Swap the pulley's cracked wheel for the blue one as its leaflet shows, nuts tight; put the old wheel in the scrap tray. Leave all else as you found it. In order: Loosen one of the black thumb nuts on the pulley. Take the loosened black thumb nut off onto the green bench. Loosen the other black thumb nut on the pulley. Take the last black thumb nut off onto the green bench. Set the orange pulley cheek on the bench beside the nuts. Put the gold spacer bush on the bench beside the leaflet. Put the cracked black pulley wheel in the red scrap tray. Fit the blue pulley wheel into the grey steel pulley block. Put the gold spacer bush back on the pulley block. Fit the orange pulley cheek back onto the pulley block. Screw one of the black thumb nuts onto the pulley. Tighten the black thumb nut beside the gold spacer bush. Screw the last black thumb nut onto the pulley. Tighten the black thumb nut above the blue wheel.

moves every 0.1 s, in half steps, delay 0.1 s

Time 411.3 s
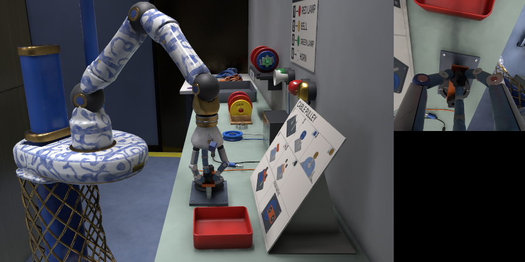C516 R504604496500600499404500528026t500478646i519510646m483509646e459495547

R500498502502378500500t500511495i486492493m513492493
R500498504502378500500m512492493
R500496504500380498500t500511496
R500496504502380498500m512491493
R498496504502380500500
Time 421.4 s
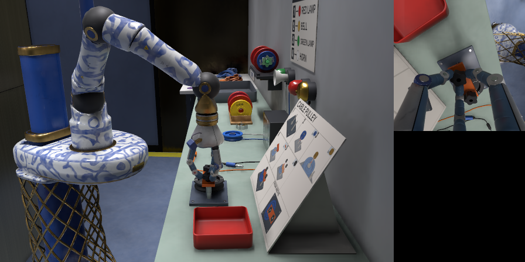C516 R504603496500600499438500579025t500479647i519510646m483510646e435500510

R502496502500416500500t500509496i491494496m508493496
R502496504500450500500t500503499i497498499m503497499
Rt500499500i500499500m499500500
R502496502502500500500t500498500i501500499
R502498502502510500500t500497500i501500499m498500499
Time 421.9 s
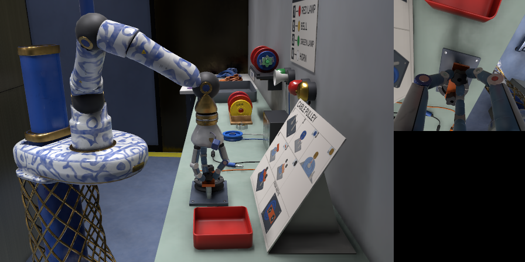C516 R504603496500600499405500530027t500479647i521511647m483512647e432504505

R500500502500536500500t500497500i500500499m497500500
R500500502500566500500t500495500i502501500m494502500
R500500500500592500500t500496500i503503500
R500500498500608502500i502502500
R498500500500616502500i500501500
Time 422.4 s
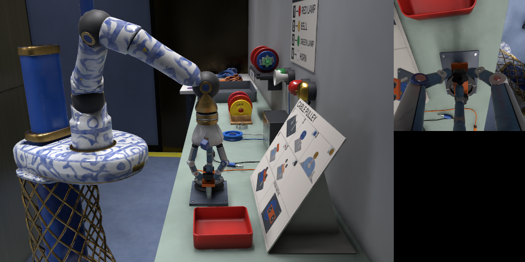C516 R504603497500600500425500566036t500474647i524513646m478513646e433501508

R500500500500616502500
R500500500500616500500
R500500500500616500500
R498498500500618502500
R500498500500616502500
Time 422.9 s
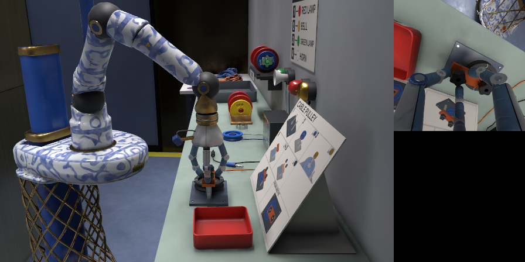C516 R504603497500600500521500598038t500473647i524514646m477514647e438496516

R500500498500614502500
R500500500500616502500
R500500500498618500500
R500500500498618500500e512494523
R498500500500616500500
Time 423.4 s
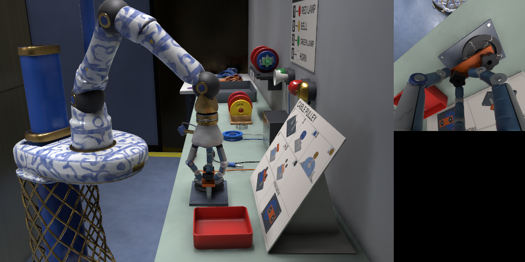C516 R504603497500600500595500530039t500473647i524514646m477514647e443494524

R498500498500614500500
R500498500500616502500
R500500500500616502500
R500500498500616500500
R500500500500616500500
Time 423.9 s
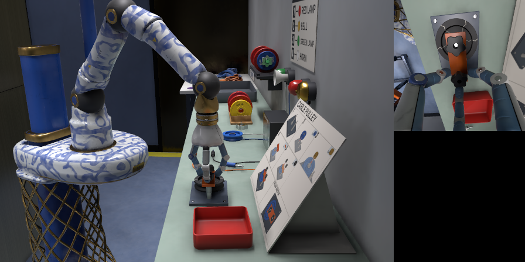C516 R504603497500600500572500431039t500473647i524514646m477514647e447493530

R500500500500614500500
R500500500498614500500
R498500500498614500500
R498500500500616500500
R500500500500616500500
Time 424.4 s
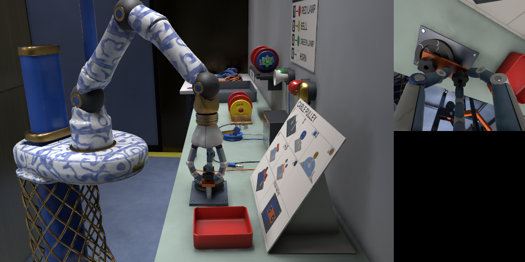C516 R504603497500600500476500403039t500473647i524514646m477514647e451493537

R500500500500616502500
R500498500500616502500
R500498498498616500500
R500500498498616500500
R500500500500614500500t500503500i498499500m502499500e516506521
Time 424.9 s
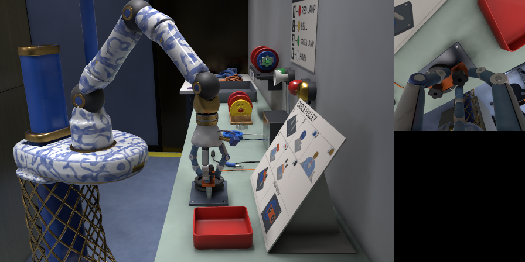C516 R504602497500600500404500473039t500473647i524514646m477514647e456494544

R500500500500604500500t500506500i496498500m504497500
R500500500498582500500
R500500502500550502500t500506500i496498500m504497500
Rt500506500i496498500m502499500
R498500498500502500500t500500499m500501500
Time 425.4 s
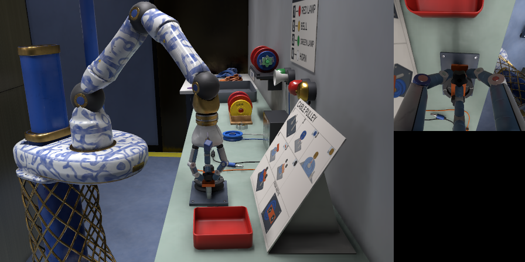C516 R504603497500600500414500551029t500478647i520512646m480511647e460495549

Ri499499500
Rt500506497i496497498m506496497
Rt500512496i492495496m512493495
hold
R498498500500482500500t500511496i491494495m511493495
R498498500500450500500t500512496i490493495m512492495
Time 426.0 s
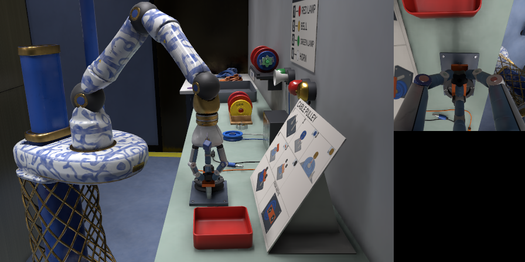C516 R504603497500600500414500552025t500480647i517511646m482511646e460495549

R498500498500418500500t500512495i489492494m513492494
R500498500500396500500
R500498500500382500500i490491494m514493493
R500498500500380500500
R500498500500380500500
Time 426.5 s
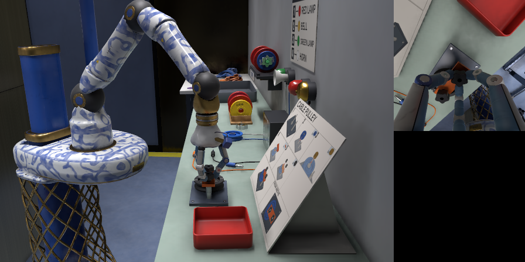C516 R504603497500600500402500481024t500481647i517511646m482510646e457494544

R500498500502380500500
R502498500502382500500
R502498500502380498500i489489494
R502498502500380498500
R502498502500380500500
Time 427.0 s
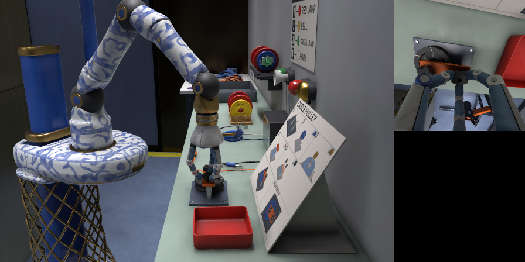C516 R504603496500600500470500405024t500481646i517512646m482510646e452493537

R502498504502380500500
R502498504502380500500
R502498504502380498500i490488493m514493493
R503498506502380500500e479502470
R503498506500380500500
